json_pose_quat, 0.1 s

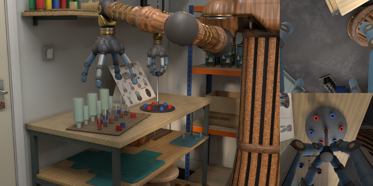R 498 -422 1054, 0 0 -100, -64 77 0, 27, tips 0 -23 179, 24 0 179, 0 23 178, -23 0 179. L 503 445 1135, 0 0 -100, 0 -100 0, 195, tips 0 110 179, 110 0 179, 0 -110 179, -110 0 179. Base. Camera -25 1847 1357, 27 -95 -18, -96 -27 0
{"right": {"position": [0.498, -0.422, 1.054], "rotation": [0.002, 0.342, -0.940, -0.001], "gripper": 0.027, "thumb": [0.000, -0.023, 0.179], "index": [0.024, 0.000, 0.179], "middle": [0.000, 0.023, 0.178], "ring": [-0.023, 0.000, 0.179]}, "left": {"position": [0.503, 0.445, 1.135], "rotation": [0.000, -1.000, 0.000, 0.001], "gripper": 0.195, "thumb": [0.000, 0.110, 0.179], "index": [0.110, 0.000, 0.179], "middle": [0.000, -0.110, 0.179], "ring": [-0.110, 0.000, 0.179]}, "base": [0.000, 0.000, 0.000]}

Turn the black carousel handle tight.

{"right": {"position": [0.497, -0.421, 1.054], "rotation": [0.002, 0.143, -0.990, -0.002], "gripper": 0.012, "thumb": [0.000, -0.005, 0.169], "index": [-0.003, 0.001, 0.163], "middle": [0.000, 0.000, 0.164], "ring": [0.004, 0.000, 0.163]}, "left": {"position": [0.503, 0.446, 1.135]}}
